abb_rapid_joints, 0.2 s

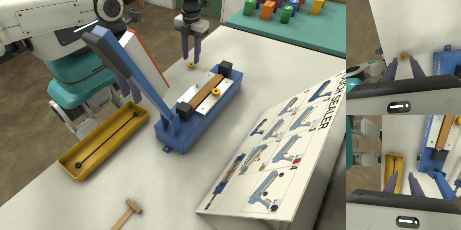R joints 120 23 -102 106 -63 84 -16, 384 -55 954, 0 0 -100, 100 7 0, 38. L joints 112 81 -110 135 94 -89 -32, 308 315 848, 0 0 -100, 100 8 0, 43. Torso joints 269. Camera 804 -300 1385, -48 46 -75, 74 67 -6
T_ROB_R: MoveAbsJ [120.1,23.1,-101.8,105.8,-63.2,83.7,-16.0], vmax, fine, tool0;
T_ROB_R: g_MoveTo 38.0;
T_ROB_L: MoveAbsJ [112.4,81.3,-110.5,135.4,93.6,-88.7,-31.9], vmax, fine, tool0;
T_ROB_L: g_MoveTo 43.3;
Set_torso [268.7];

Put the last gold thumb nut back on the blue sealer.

T_ROB_L: MoveAbsJ [109.2,81.3,-112.1,135.6,89.8,-85.6,-31.6], vmax, fine, tool0;
